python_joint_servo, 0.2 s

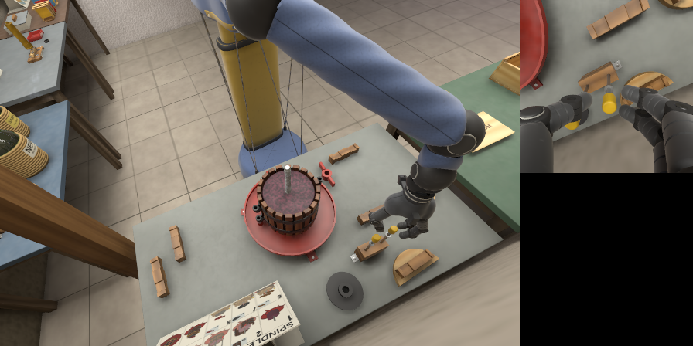R joints 88 8 -124 52 -60 13 86, 991 -96 910, 7 -5 -100, 59 81 0, 38, tips 0 -31 177, 15 30 178, -15 29 178. Torso joints 896. Base. Camera 1077 -493 1631, -54 18 -82, 47 88 -11
arm.servo_j([1.528, 0.137, -2.162, 0.913, -1.046, 0.226, 1.505])
arm.gripper.move(0.038)
arm.move_thumb(0.000, -0.031, 0.177)
arm.move_index(0.015, 0.030, 0.178)
arm.move_middle(-0.015, 0.029, 0.178)
torso.move(0.896)
base.move(0.000, 0.000, 0.000)

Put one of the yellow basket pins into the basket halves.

arm.servo_j([1.528, 0.137, -2.163, 0.912, -1.046, 0.226, 1.504])
arm.gripper.move(0.037)
arm.move_thumb(0.000, -0.029, 0.177)
arm.move_index(0.015, 0.028, 0.178)
arm.move_middle(-0.015, 0.027, 0.178)
